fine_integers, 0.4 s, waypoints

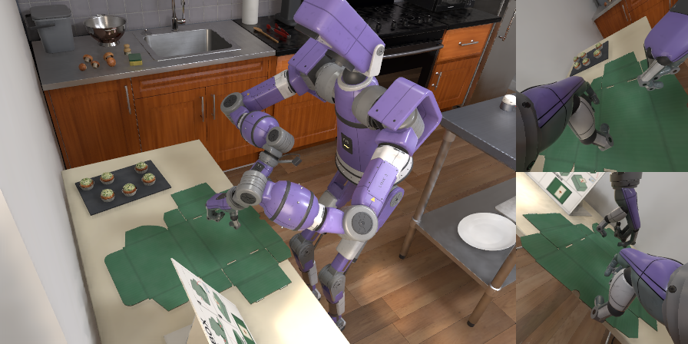R 393 -30 904, 9 2 -100, 98 19 9, 29, tips 16 17 107, 16 77 108, 6 44 74, -10 40 66. L 532 22 927, 0 0 -100, -40 92 0, 29, tips 16 -17 107, 16 -77 107, 6 -43 74, -10 -41 66. Base. Camera 947 782 1772, -46 -65 -60, -84 54 5
39260,-2964,90360,19553,23834,1038,2850,1608,1686,10671,1607,7705,10760,629,4366,7405,-996,4039,6580,53223,2217,92659,-6394,30713,28,2853,1639,-1684,10659,1610,-7730,10747,611,-4345,7413,-1001,-4051,6600,0,0,0

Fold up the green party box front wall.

38836,-2287,89460,19655,23746,1034,2860,1646,1658,10645,1615,7696,10712,631,4368,7418,-997,4038,6591,53298,2168,88488,-2123,31300,18,2868,1628,-1657,10645,1620,-7770,10757,613,-4347,7425,-1000,-4051,6611,-14,20,0
